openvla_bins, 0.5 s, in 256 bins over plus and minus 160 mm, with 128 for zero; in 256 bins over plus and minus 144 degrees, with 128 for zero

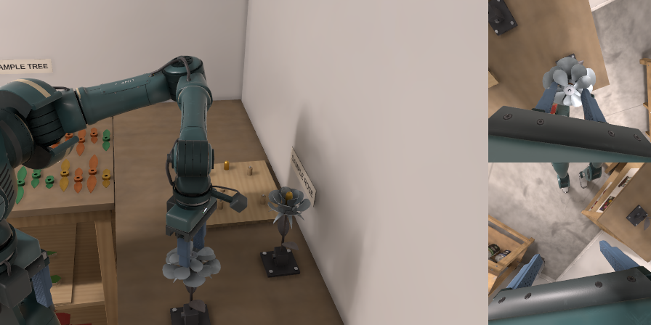R -300 210 659, -6 83 55, 47 -46 75, 110. L -99 169 987, -6 84 53, -40 47 -79, 46. Base. Camera 1800, 6 -83 -55

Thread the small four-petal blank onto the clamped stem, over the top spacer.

128 128 128 128 128 128 255 128 133 131 128 128 128 96 128 128 128
